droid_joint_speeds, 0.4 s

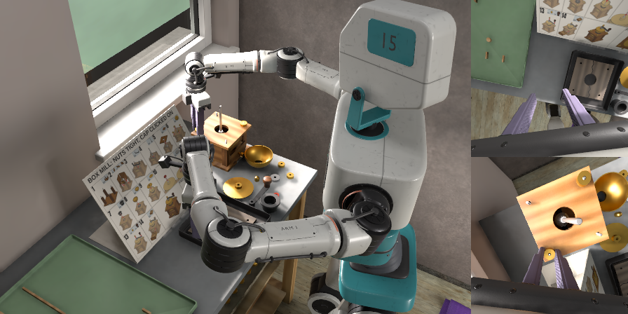R joints 89 36 -91 52 -89 88 154, 608 -344 126, 0 0 -100, -67 75 0, 23. L joints 104 35 -98 102 -79 88 68, 450 139 197, 0 0 -100, 5 -100 0, 61. Torso joints 377. Base. Camera 140 1009 1215, 18 -74 -65, -97 -24 0

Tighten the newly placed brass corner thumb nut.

[0.00, -0.01, 0.00, -0.01, 0.00, 0.00, 0.01, 0.70, 0.00, 0.00, 0.00, 0.00, 0.00, 0.00, 0.00, 0.52, 0.000, 0.000, 0.000, 0.000]
